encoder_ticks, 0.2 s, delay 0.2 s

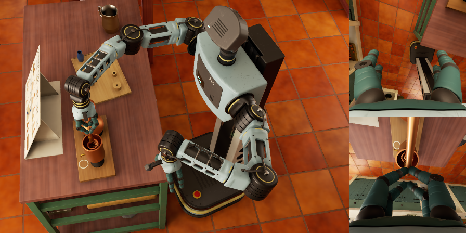R joints 102 8 -97 45 -70 87 44, 605 -48 1066, 3 19 -98, -99 14 0, 0, tips 18 -5 130, 19 8 130, -19 4 131, -19 -7 131. L joints 119 66 -101 116 107 -98 141, 403 262 1089, 0 0 -100, 0 -100 0, 112, tips 19 66 131, 19 -66 131, -19 -66 131, -19 66 131. Torso joints 708. Base. Camera 691 796 2445, -26 -46 -85, -90 43 4
3207,2143,949,2557,1246,3041,2552,0,18,-5,130,19,8,130,-19,4,131,-19,-7,131,3400,2796,896,3372,3268,929,3650,112,19,66,131,19,-66,131,-19,-66,131,-19,66,131,708,0,0,2048

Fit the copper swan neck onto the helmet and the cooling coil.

3183,2141,946,2545,1245,3025,2540,0,18,1,128,19,0,127,-19,-5,127,-19,1,128,3399,2787,896,3361,3270,928,3647,112,19,66,131,19,-66,131,-19,-66,131,-19,66,131,707,0,0,2048
